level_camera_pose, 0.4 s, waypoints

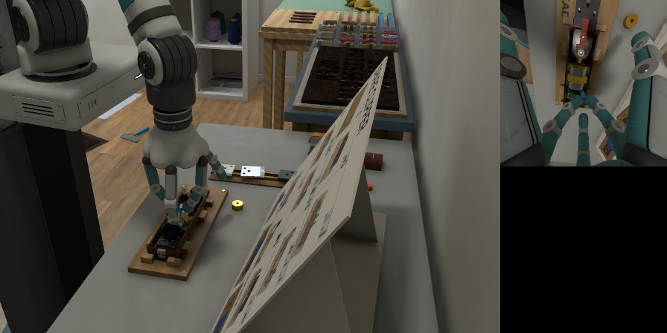R -120 471 701, 0 100 0, 54 0 -84, 104, tips 0 -126 121, 100 -33 139, 6 9 149, -25 34 146, -9 -2 147. Base. Camera 1364, 0 50 87, 100 0 0
R470618425500600500554500416104t500500500i500500500m500500500r500500500l500500500 B500500500

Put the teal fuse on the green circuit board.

R467623416500600500540500409101i500501499m497497497l505503497
